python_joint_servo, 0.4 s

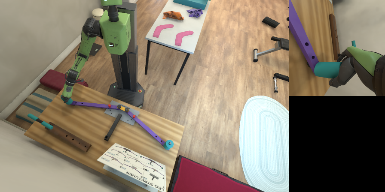R joints -4 29 119 -70 -14, 474 -356 121, 16 -59 -79, 97 26 0, 44, tips 14 6 124, 15 86 126, 6 44 65, -11 42 58. Torso joints 722. Base. Camera 898 311 1139, -48 -3 -88, -16 99 5
arm.servo_j([-0.074, 0.503, 2.079, -1.229, -0.248])
arm.gripper.move(0.044)
arm.move_thumb(0.014, 0.006, 0.124)
arm.move_index(0.015, 0.086, 0.126)
arm.move_middle(0.006, 0.044, 0.065)
arm.move_ring(-0.011, 0.042, 0.058)
torso.move(0.722)
base.move(0.000, 0.000, 0.000)

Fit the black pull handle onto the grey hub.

arm.servo_j([-0.069, 0.503, 2.088, -1.242, -0.250])
arm.gripper.move(0.047)
arm.move_thumb(0.014, 0.004, 0.124)
arm.move_index(0.015, 0.089, 0.126)
arm.move_middle(0.006, 0.044, 0.073)
arm.move_ring(-0.010, 0.040, 0.065)
